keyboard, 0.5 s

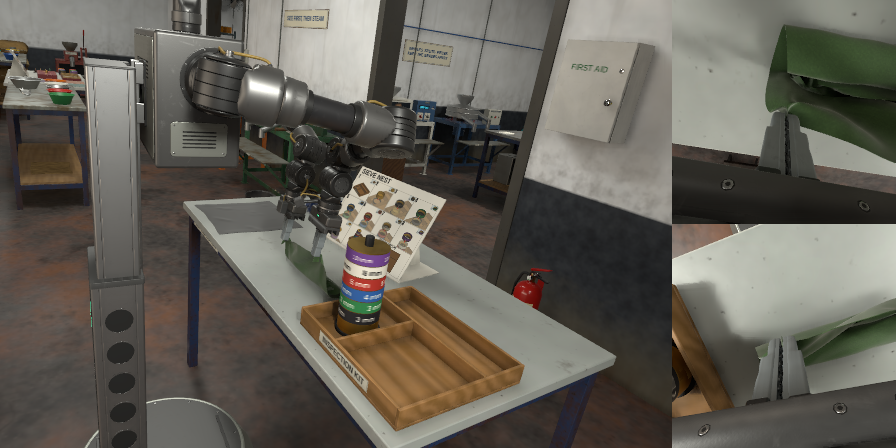R 6 530 1232, -15 99 -7, -44 0 90, 2. L -97 565 1414, -14 99 -7, 48 0 -88, 2. Base. Camera 654, 4 34 94, 99 -12 0

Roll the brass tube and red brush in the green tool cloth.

R> d50 f8 w26 k2 q2 j4 L> d37 f5 w18 k2 q2 j3
